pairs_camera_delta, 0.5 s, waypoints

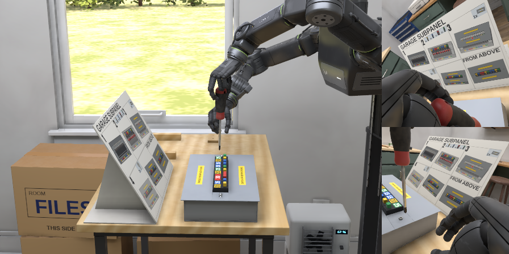R 106 10 1794, 12 93 -34, -90 -4 -44, 18, tips 13 24 104, 20 54 105, 5 55 105, -8 34 56, -18 33 50. L 91 -95 1632, 2 96 28, 85 -16 50, 26, tips 12 -20 104, 20 -59 106, 4 -59 105, -8 -36 47, -18 -35 43. Base. Camera 619, -1 -96 -27

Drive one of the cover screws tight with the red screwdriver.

R: position x=+0 y=+0 z=-1 rotation rx=+0.1 ry=+0.0 rz=+0.0 grip=+1 thumb thumb_x=+0 thumb_y=+0 thumb_z=+0 index index_x=+0 index_y=+0 index_z=+0 ring ring_x=+0 ring_y=+0 ring_z=+0 little little_x=+0 little_y=+0 little_z=+0 | L: position x=+2 y=+2 z=-2 rotation rx=-0.4 ry=-0.5 rz=-0.2 grip=-15 thumb thumb_x=+0 thumb_y=-20 thumb_z=-6 index index_x=-1 index_y=+9 index_z=-2 middle middle_x=+1 middle_y=+10 middle_z=-3 ring ring_x=+0 ring_y=+2 ring_z=+0 little little_x=+1 little_y=+1 little_z=+1 | base forward=+0 left=+0 turn_left=+0.0
